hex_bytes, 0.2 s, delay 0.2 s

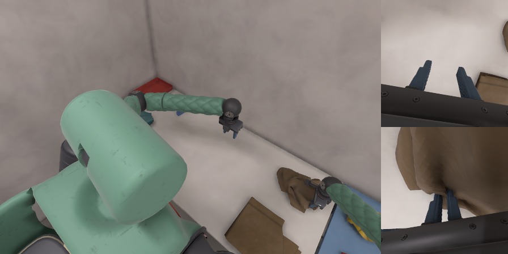R 656 1102 460, 0 100 1, 52 -1 86, 11. L 207 823 723, 12 98 13, 75 0 -66, 49. Base. Camera 1124, 0 73 68, 100 0 0

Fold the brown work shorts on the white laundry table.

800800800800800800F1C8048008048008008008D4800800800
